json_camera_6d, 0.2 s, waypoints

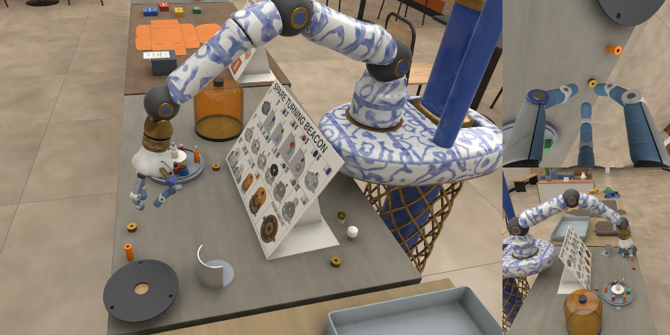R -249 78 914, -25 84 48, -96 -16 -22, 30, tips 0 -23 146, 20 11 146, -20 11 147. Base. Camera 722, 4 -80 -60
{"arm": {"position": [-0.249, 0.078, 0.914], "rotation": [0.112, 0.514, -0.851, -0.961, -0.161, -0.224], "gripper": 0.030, "thumb": [0.000, -0.023, 0.146], "index": [0.020, 0.011, 0.146], "middle": [-0.020, 0.011, 0.147]}, "base": [0.000, 0.000, 0.000]}

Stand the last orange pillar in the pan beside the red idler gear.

{"arm": {"position": [-0.274, 0.134, 0.856], "rotation": [0.092, 0.499, -0.862, -0.958, -0.193, -0.214], "gripper": 0.029, "thumb": [0.000, -0.022, 0.146], "index": [0.019, 0.011, 0.146], "middle": [-0.019, 0.011, 0.147]}, "base": [0.000, 0.000, 0.000]}
